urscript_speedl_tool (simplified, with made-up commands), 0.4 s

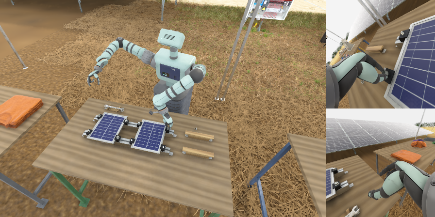R -526 776 1061, 22 71 -67, -95 1 -31, 35, tips 13 7 105, 13 71 105, 5 36 62. L 59 887 722, 4 100 -4, -72 6 69, 2, tips 12 -30 104, 13 -51 105, 5 -38 53. Base. Camera 966, 2 70 72, 100 -3 0

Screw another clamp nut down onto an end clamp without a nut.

right: speedl(in_tool([0.000, 0.000, 0.000, 0.00, 0.00, 0.00]), a=5)
right: rq_move(145)
right: set_thumb([0.000, 0.000, 0.000])
right: set_index([0.000, 0.000, 0.000])
right: set_middle([0.000, 0.000, 0.000])
left: speedl(in_tool([-0.002, -0.002, 0.002, -0.02, 0.08, 1.78]), a=5)
left: rq_move(255)
left: set_thumb([0.000, 0.000, 0.000])
left: set_index([0.000, 0.000, 0.000])
left: set_middle([0.000, 0.000, 0.000])
set_base([0.000, 0.000, 0.000])
